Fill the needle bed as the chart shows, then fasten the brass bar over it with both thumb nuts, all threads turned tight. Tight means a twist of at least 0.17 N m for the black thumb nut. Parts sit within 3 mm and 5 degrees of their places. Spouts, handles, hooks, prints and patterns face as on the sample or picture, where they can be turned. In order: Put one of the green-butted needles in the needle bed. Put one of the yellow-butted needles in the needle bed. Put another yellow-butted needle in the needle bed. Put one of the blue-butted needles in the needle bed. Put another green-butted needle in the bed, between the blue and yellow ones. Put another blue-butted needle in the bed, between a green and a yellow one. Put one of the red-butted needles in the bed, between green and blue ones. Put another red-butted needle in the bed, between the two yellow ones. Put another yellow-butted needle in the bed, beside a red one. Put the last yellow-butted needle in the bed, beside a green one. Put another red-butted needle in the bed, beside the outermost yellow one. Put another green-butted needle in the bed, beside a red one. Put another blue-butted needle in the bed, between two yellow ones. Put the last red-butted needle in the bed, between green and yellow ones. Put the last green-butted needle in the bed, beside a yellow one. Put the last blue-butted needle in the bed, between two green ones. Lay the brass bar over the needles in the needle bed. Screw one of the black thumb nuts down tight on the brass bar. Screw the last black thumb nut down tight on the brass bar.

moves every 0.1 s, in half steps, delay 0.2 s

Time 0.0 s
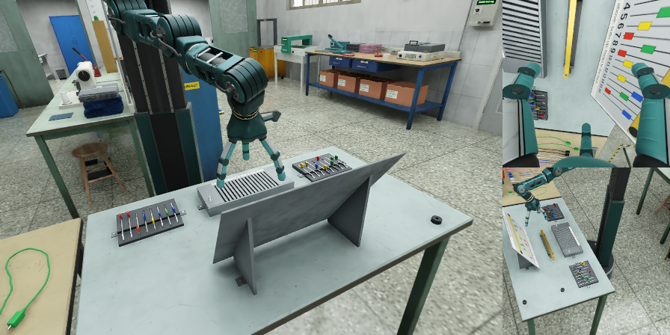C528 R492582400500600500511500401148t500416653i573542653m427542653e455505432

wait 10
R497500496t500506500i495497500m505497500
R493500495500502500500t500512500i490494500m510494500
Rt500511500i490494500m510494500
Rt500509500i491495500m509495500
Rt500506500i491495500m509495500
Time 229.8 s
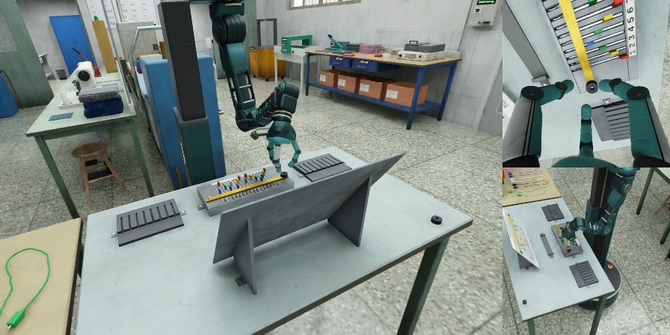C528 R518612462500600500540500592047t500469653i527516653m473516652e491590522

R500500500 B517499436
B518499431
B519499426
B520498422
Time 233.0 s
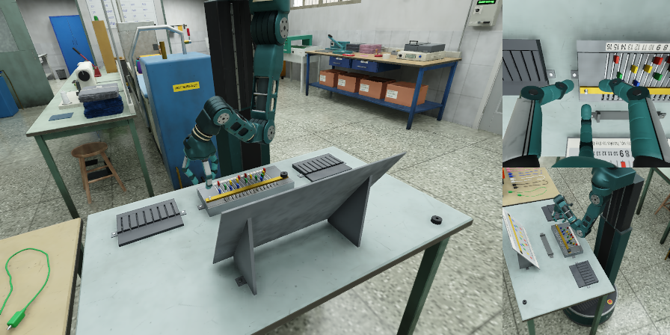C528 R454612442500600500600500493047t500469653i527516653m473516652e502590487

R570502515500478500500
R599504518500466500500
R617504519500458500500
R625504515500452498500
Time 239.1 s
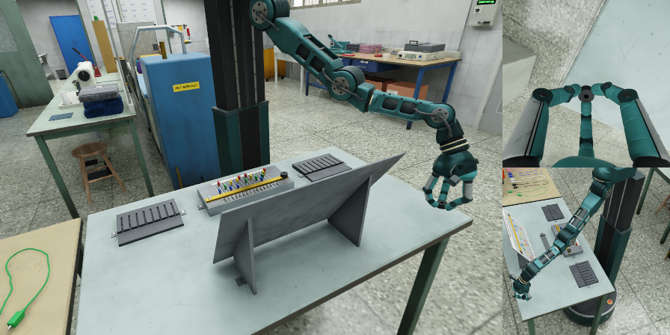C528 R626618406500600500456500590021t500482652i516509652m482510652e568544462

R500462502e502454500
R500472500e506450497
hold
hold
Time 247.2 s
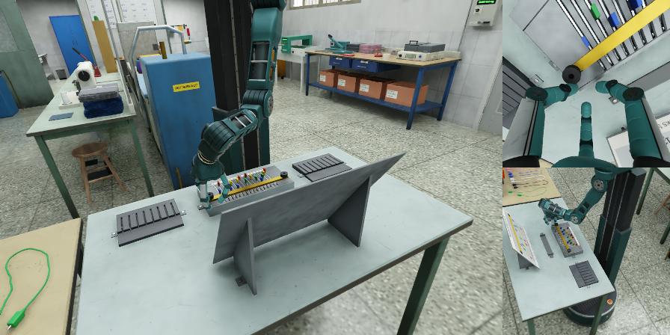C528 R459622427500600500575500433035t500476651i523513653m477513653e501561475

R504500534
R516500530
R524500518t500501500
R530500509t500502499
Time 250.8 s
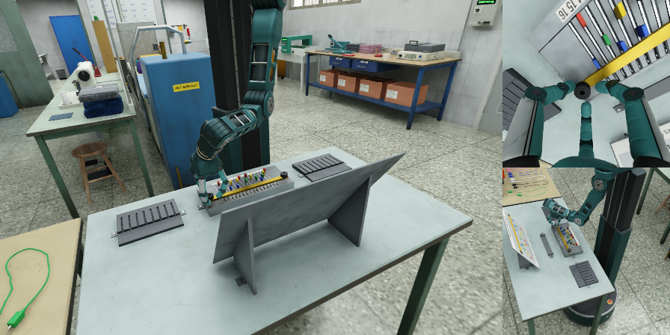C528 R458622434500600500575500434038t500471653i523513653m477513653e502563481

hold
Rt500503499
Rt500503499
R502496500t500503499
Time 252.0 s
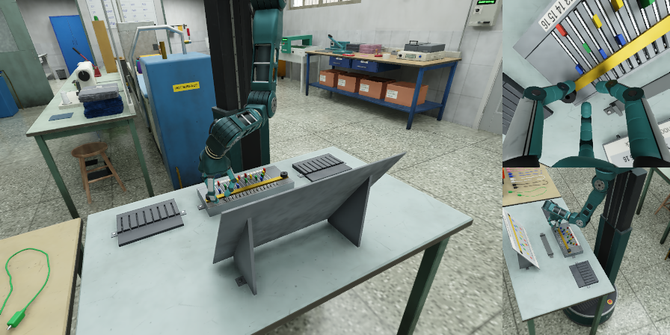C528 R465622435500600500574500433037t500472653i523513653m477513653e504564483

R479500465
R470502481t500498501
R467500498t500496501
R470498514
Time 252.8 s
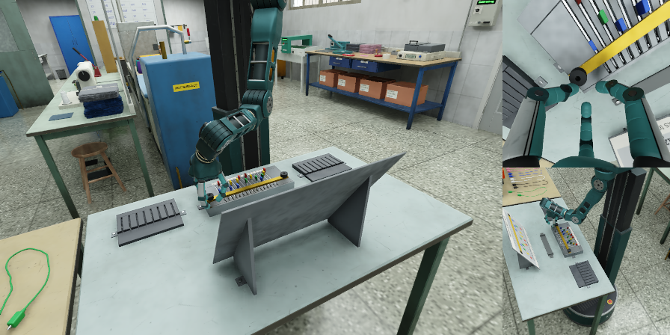C528 R458622429499600499575500434034t500477652i523513653m477513653e500561477

R524502528t500498501
R529500515
R529500501t500502500
R529500491t500503499
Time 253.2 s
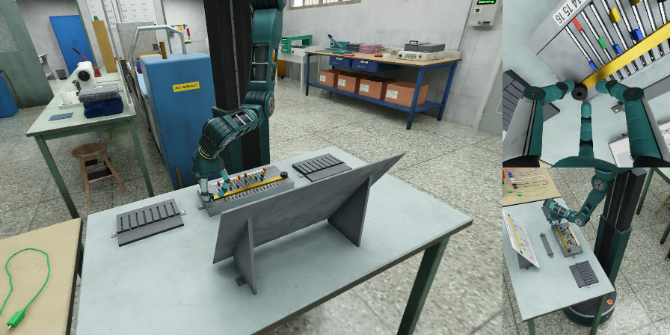C528 R460622435500600500575500434039t500469654i523513653m477513653e503563482

R525502479t500505498
R518500466t500507498
R502498459t500507498
R484498456t500506498
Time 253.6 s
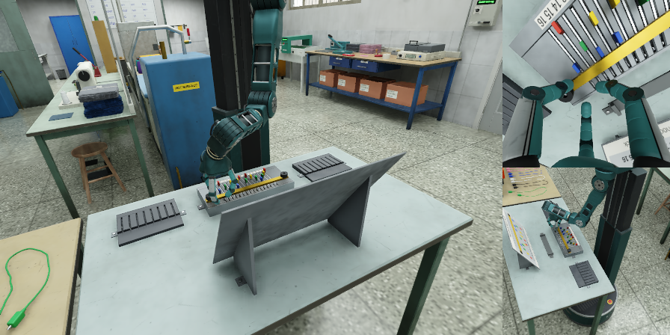C528 R466622434500600501574501433040t500469654i523513653m477513653e505564483

R467500467
R461502489
R465500509t500498501
R476498523t500496502
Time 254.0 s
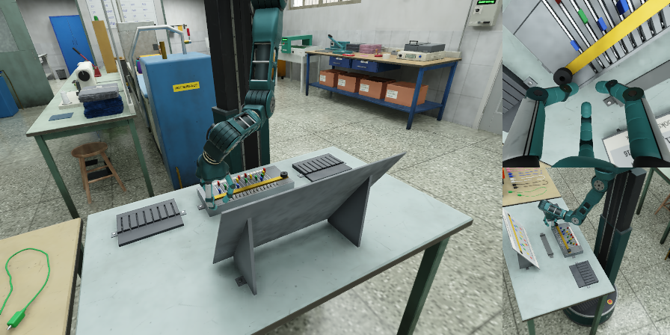C528 R463622426500600500575500433034t500477651i523513653m477513653e502561476

R485500529t500495502
R496502533t500494502
R509502535
R520502531
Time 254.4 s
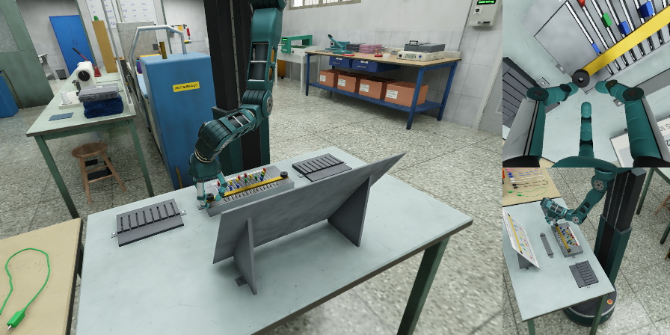C528 R457622430499600499575500434036t500475652i523513653m477513653e500562477

R526500519
R532500508
R531500492t500503499
R529502482t500505499
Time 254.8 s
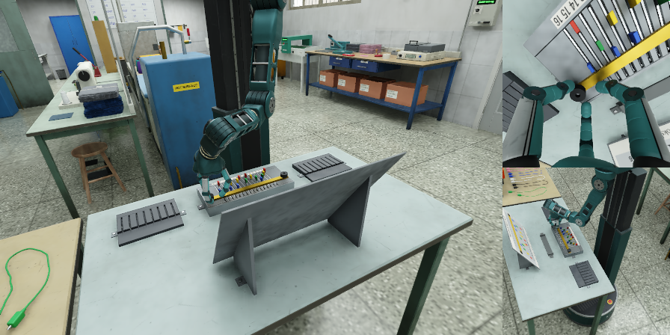C528 R461622435500600500575500434039t500470654i523513653m477513653e503564483

R521500472t500506499
R507500460t500507498
R490500457t500506498
R471498463t500502499
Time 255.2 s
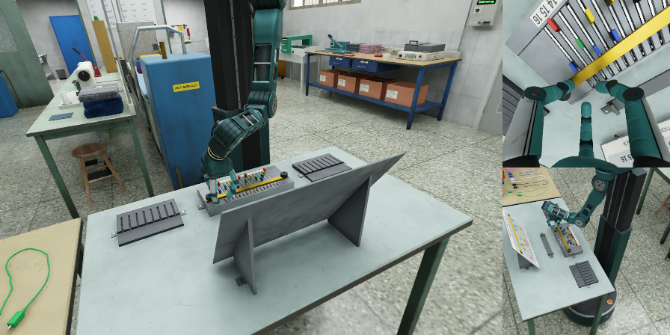C528 R467623433500600501574500433037t500472653i523513653m477513653e505564482

R464500482
R464500503t500498501
R473500517t500497501
R481500528
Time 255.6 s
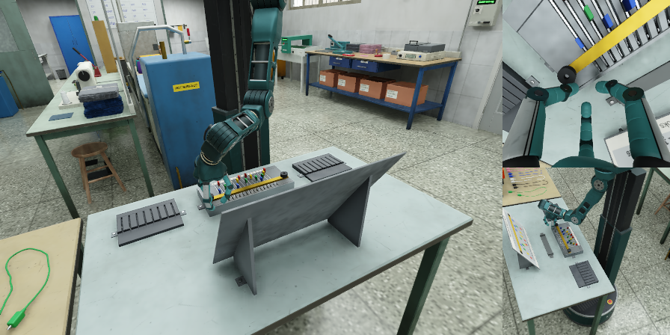C528 R461623426500600500575500433034t500478651i523513653m477513653e502561476

R492500532t500495502
R503502536t500494502
R512502530
Rt500499500
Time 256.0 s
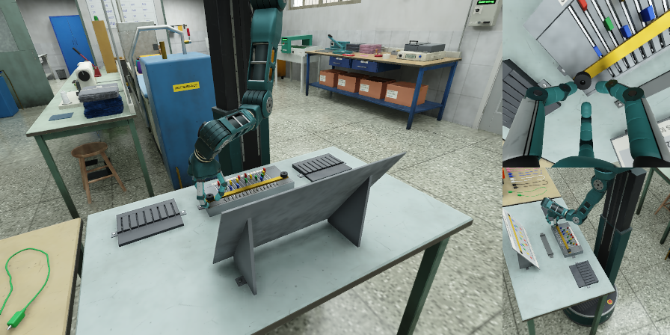C528 R457622431499600499575500434036t500474653i523513653m477513653e500562478

hold
R502500500t500501499
Rt500502499
R495500497t500503499
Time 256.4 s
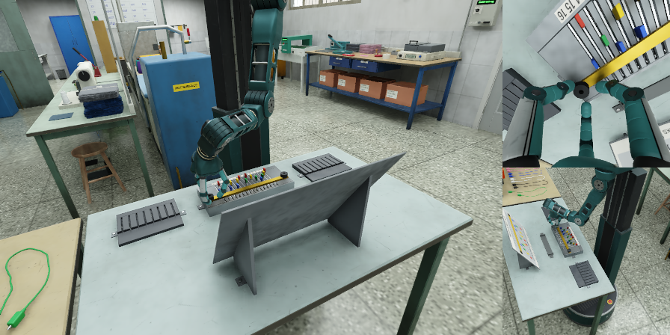C528 R459622434500600500575500434039t500470653i523513653m477513653e502563481

R488500492t500504499
R493500493t500504499
R506500501
R516500509
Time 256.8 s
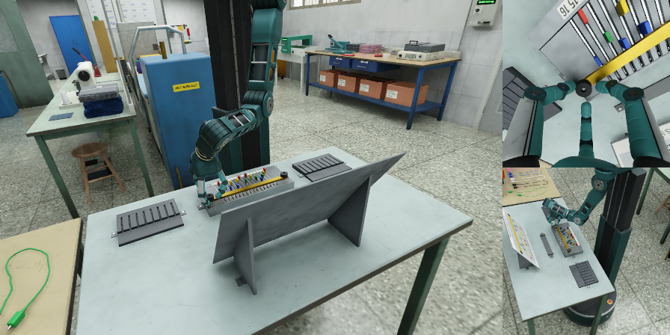C528 R457623433500600500575500434037t500473653i523513653m477513653e501563480

R523500512t500503499
R527500511
R530500507t500506499
R527500505t500507498
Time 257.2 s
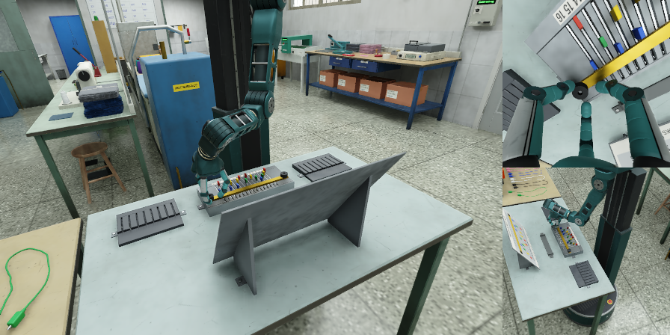C528 R460623435500600500575500433039t500470653i523513653m477513653e502563482

R518500511t500508498
R498500511
R477500508t500500499
R465500500500482500500t500497501
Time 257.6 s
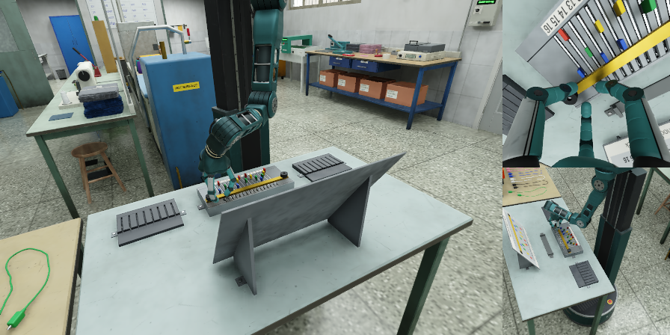C528 R464622437500600500575500434034t500477652i523513653m477513653e505564485

R464500491500452500500t500496501
R473500489500428500500
R489498494500420500500
R500500500500420500500
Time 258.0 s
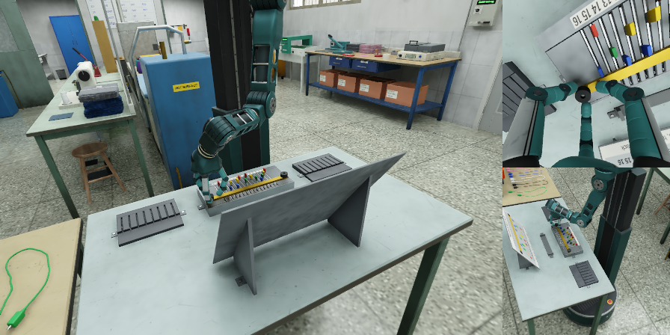C528 R457623436500600500588500452036t500475652i523513653m477513653e504564486

R500500502500420502500
R500500502500420502500
R500500500498420500500
R500500500498420500500
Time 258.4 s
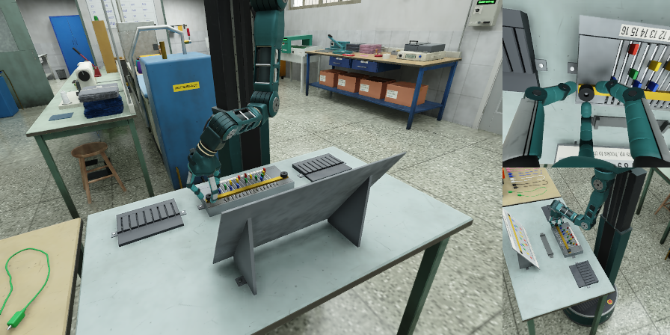C528 R457622436500600501600500509036t500474652i523513653m477513653e507566493

R500500500500420500500
R498500500500438500500
R498500500498468500500
hold
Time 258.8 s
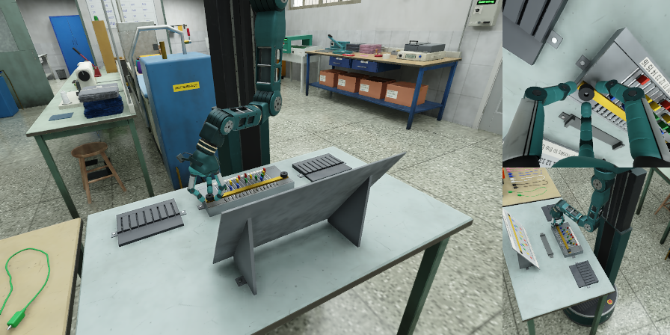C528 R457623436500600500579500561036t500474652i523513653m477513653e510567499

R500500502500500500500
hold
hold
hold
Rt500504500i495497500m505497500
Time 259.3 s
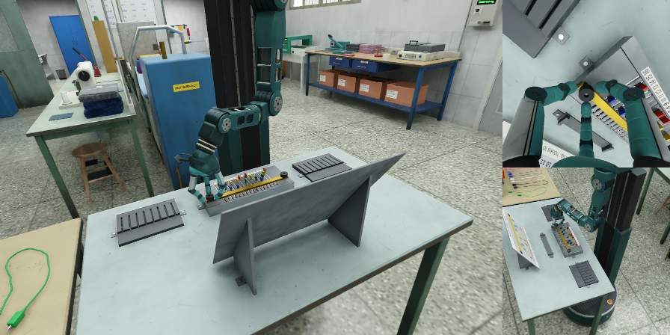C528 R457622436500600500574500567036t500474652i523513653m477513653e510567500

hold
Rt500505501i495497500m505497500
Rt500505500i495497499m505497499
Rt500505500i495497500m503498500
Rt500506500i499500500m501500500
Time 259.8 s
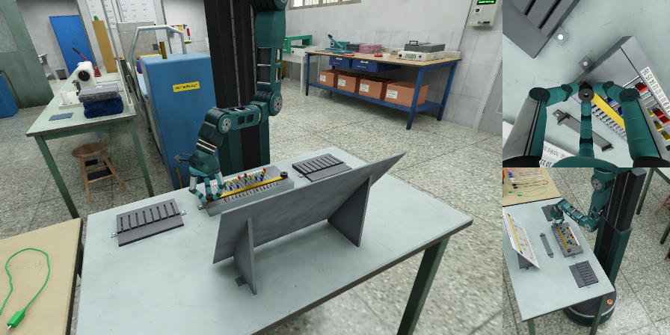C528 R457622436500600500574500567026t500478653i518510653m482511653e510567500

Rt500505498i494496497m507496497
Rt500514493i482489489m520489489
Rt500522486i471483479m530483479
Rt500524485i469482477m532482476
Rm531482477
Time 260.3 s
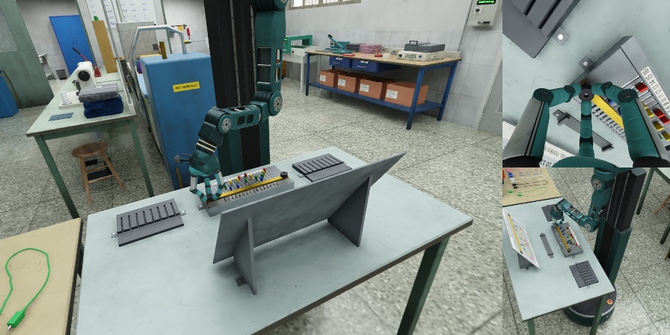C528 R457623436500600500574500567021t500482652i516509652m483510653e510567500

Rt500523487i470483478
hold
Ri470483478
R500498500500508500500
R500498500500524500500
R500498500500536500500
R500498500500540500500
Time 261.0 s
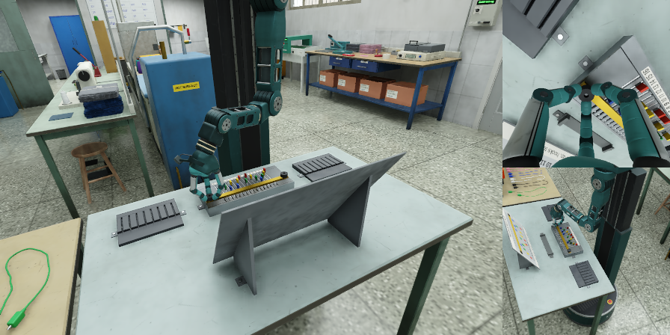C528 R457623436500600500575500566020t500483652i515509652m484509652e510567500

R500498500500540500500
R500498500500540502500
R500498500500540502500
R500498500500540500500
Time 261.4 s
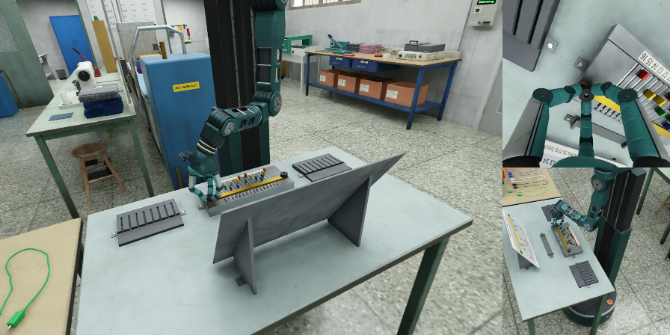C528 R457623436500600500590500543020t500483652i515509652m484509652e509567498

R500498500500542500500
R500498500500542500500
R500498500500540500500
R500498500500540500500
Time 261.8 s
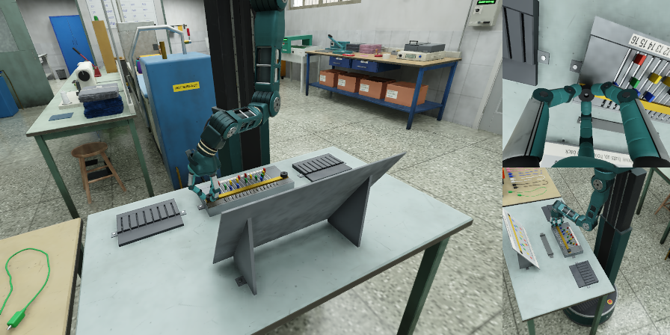C528 R457623436500600500599500516020t500483652i515509652m484509652e508567495

R500498498500542500500
R500498498500542500500
R500498498500536500500
R500498498500526500500
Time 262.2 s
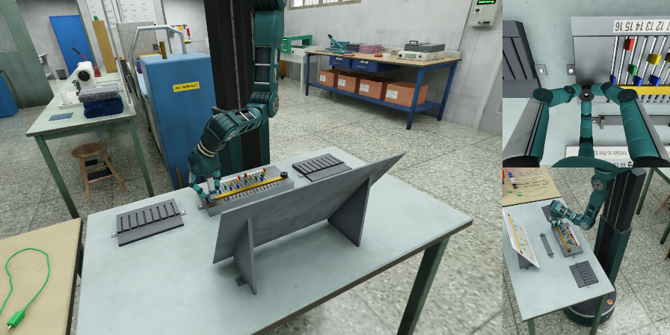C528 R457623436500600500599500487020t500483652i515509652m484509652e506566491

R500498498500518500500
R500498498500516500500i469484478m532483478
R502498498500514500500i469484478m532483478
R502498498500514500500t500520488i469484478m532483477
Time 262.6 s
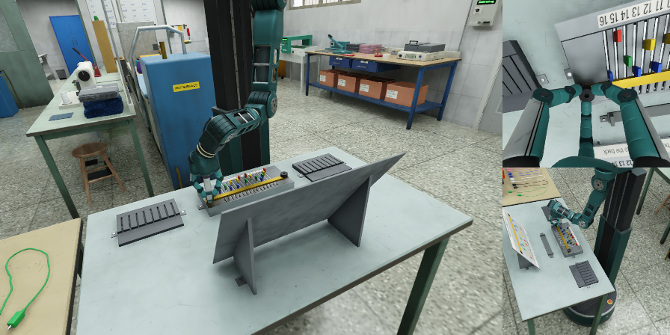C528 R457623436499600500595501468020t500484651i516509652m483510652e505565488

R503498495500520498500i469484478m533483477
R501498496500530498500i469484478m533483477
R501498496500538500500i469485478m533483477
R501498496500542500500i468484477m533483476
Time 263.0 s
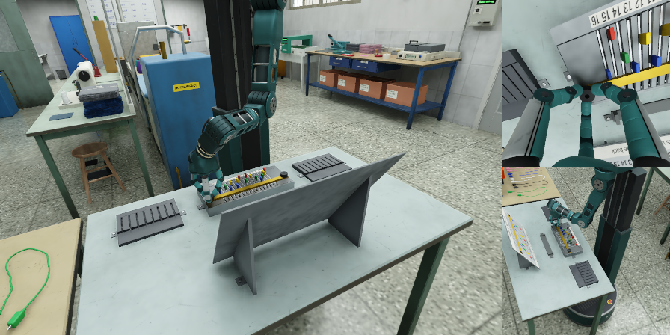C528 R457623436500600500591500458020t500485651i516509652m483510653e504565487

R500500498500542500500t500521488i468485477m533484476
R500500500500542500500i468485477m531484477
R500498500500536500500i468485478m531484478
R500500500500526500500i468485478m531484478
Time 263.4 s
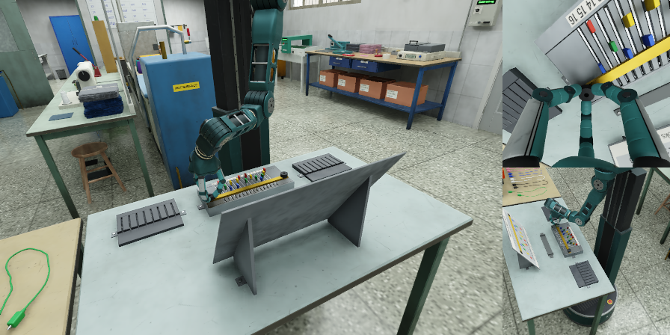C528 R457623436500600500576500435020t500483651i516509652m484509652e502563482

R500500500500518500500i468485477m532484477
R500498498500516498500i468485477m532484477
R500500498500516498500i468485477m532484477
R502500498500516500500i467484477m532484477
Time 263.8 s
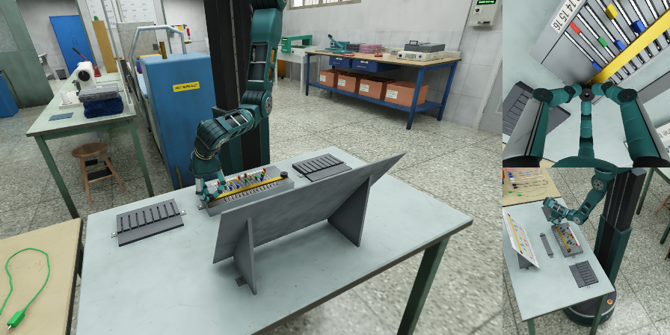C528 R457623436499600500562501422020t500483651i516509652m484509652e500562480

R502500498500512500500i467484477m532485477
R501500496500508500500i467485477m532485477
Rt500520489i467485477m533485477
Ri467485477m533485477
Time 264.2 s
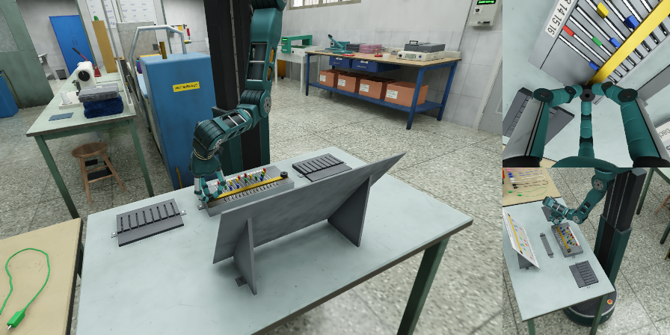C528 R457623436500600501555500416020t500484651i516509652m483510652e499562478

Ri467485476m533485477
Rt500511495i481492490m518492491
R499500496498500500500t500501500i499500500m501500500
Rt500499500i501500500m499500500
R500500498t500499500i501501500m499501500
Rt500499499i501500499m498501499
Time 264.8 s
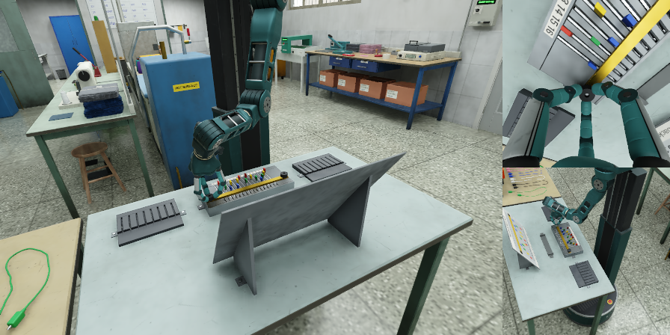C528 R457622436500600500554500416021t500483652i517510652m483510653e499562478

Rt500498499i501501499
Rt500495500i503502500m496502500
Rt500494501i503502500
Rt500496501
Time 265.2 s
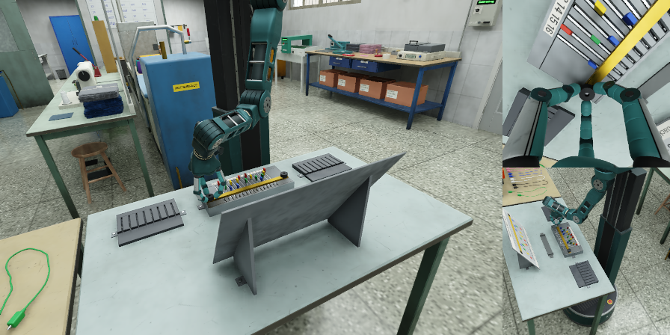C528 R457622436500600500554500416026t500480652i519511652m481511652e499562478

hold
hold
hold
R500498500500462500500
R500498500500422500500
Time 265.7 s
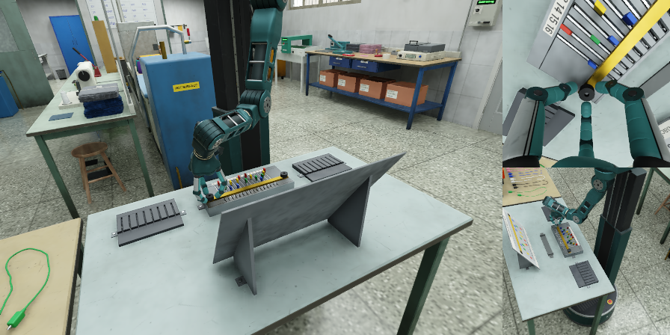C528 R457622436500600500554500416034t500475652i522513652m478513652e499562478

R502498502500404500500
R502500502500404500500
R500500502500404502500
R500500502500406502500
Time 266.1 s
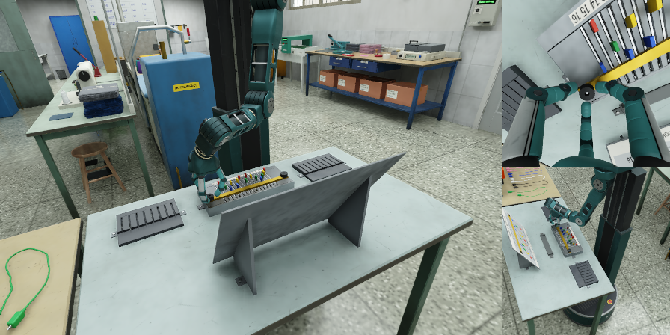C528 R457622436501600500585499447034t500475652i522513652m478513652e503564484

R500500500500406500500
R500500500500404500500
R498500500498404500500
R498500502498412500500
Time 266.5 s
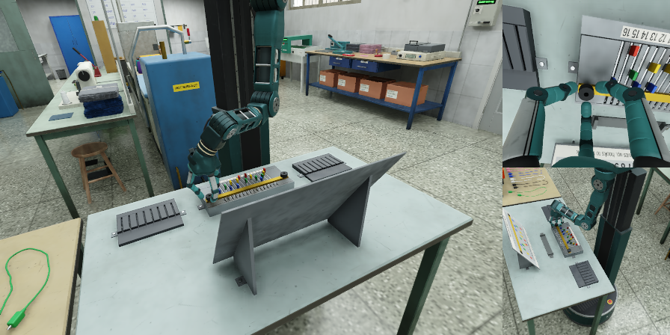C528 R457622436500600501599500513034t500475652i522513652m478513652e508566495

R498500500498444500500
hold
R500500500500496500500
hold
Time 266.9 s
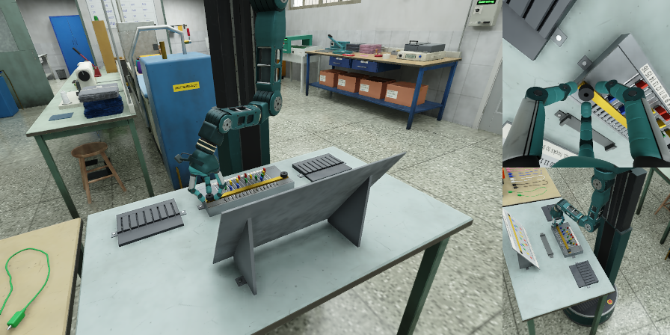C528 R457622436500600500575500566034t500475652i522513652m478513652e510567500

hold
hold
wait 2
R502502502
hold
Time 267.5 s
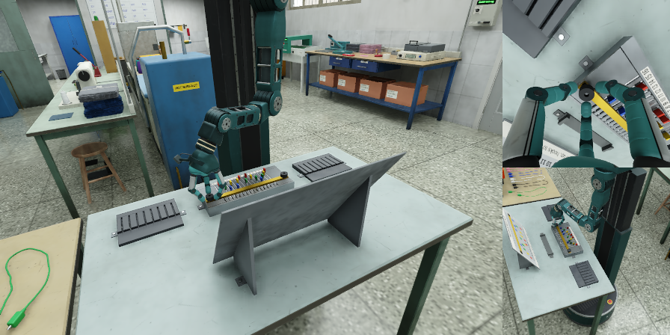C528 R457622436500600500574500567034t500475652i522513652m478513652e510567500

hold
hold
Rt500505500i496498500m504498500
hold
Rt500505500i496498500m504498500
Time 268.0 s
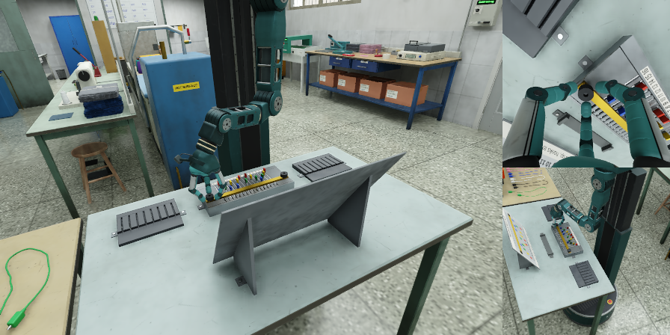C528 R457622436500600500574500567034t500475652i522513652m478513652e510567500

Rt500505500i496497500m504497500
Rt500499500i496498500m504497500
Rt500499500i496497500m501500500
Rt500507497i493496496m508496496
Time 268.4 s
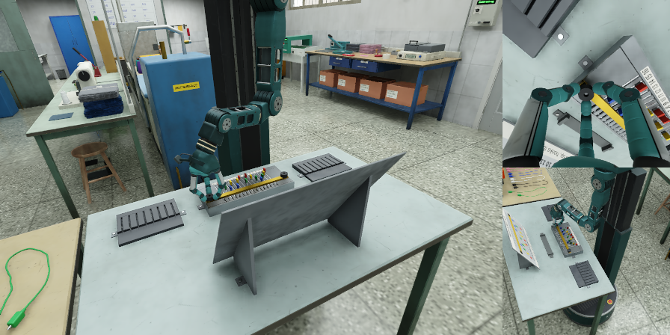C528 R457622436500600500574500567025t500480653i518510653m482510653e510567500

Rt500520491i479488487m522487487
Rt500524488i474485481m528484481
hold
Rt500524487i472484480m530483479
Rt500527484i469482477m533481475
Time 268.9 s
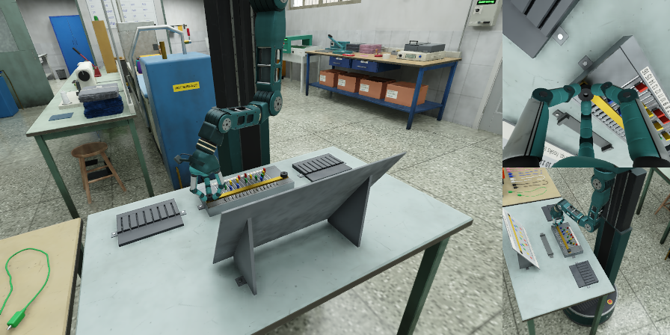C528 R457623436500600500574500567021t500482652i515509651m484510652e510567500

R500500500t500530481i467481473m535480471
hold
R500498500500510500500t500529482
R500498500500524500500m536480472
R500498500500536500500
R500498500500540500500
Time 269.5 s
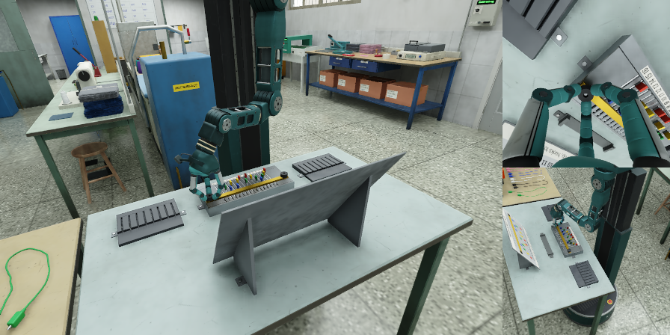C528 R457623436500600500577500564020t500482652i514508651m483510652e510567500

R500498500502536502500
R500498500502524502500
R500498500500518500500
R500498500500514500500
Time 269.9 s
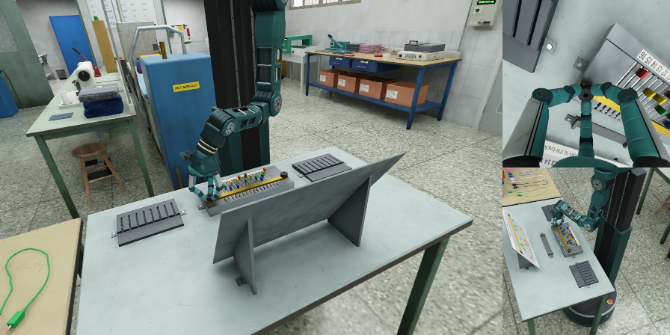C528 R457623436500600500590500543019t500482652i515508651m484509652e510567499

R500498500500514500500i467482474
R500498500500516500500
R500498500500522500500
R500500500500532500500
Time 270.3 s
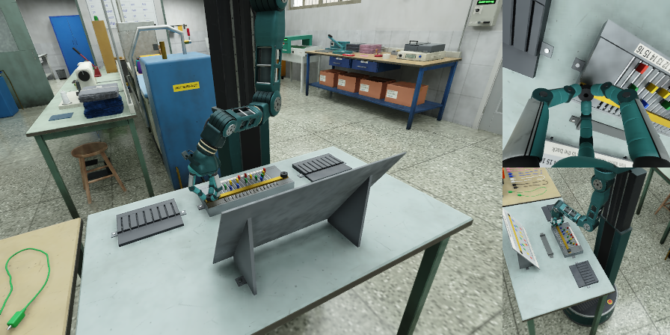C528 R457623436500600500594500534019t500482652i515508651m484509652e509567498

R500500500500534500500i467482474m536480471
R500498500500526500500i467482474m535481472
R500498500500520500500i467483474m536481472
R500500498500516500500i468483475m536480472
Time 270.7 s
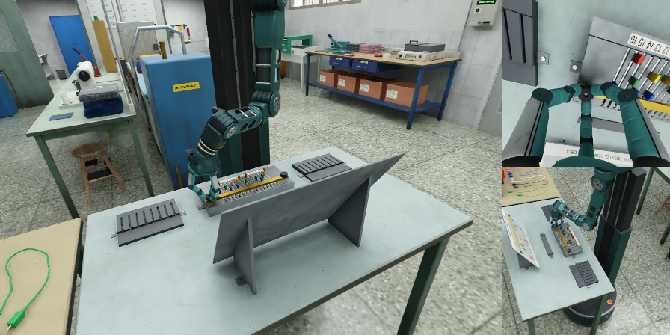C528 R457623436500600500599500516020t500482652i514508651m483510652e508567496

R499498496500516500500i469484476m537480471
R499498496500516500500i469485476m537480471
R500500498500500500500i470485477m537480471
Ri470485477m537480471
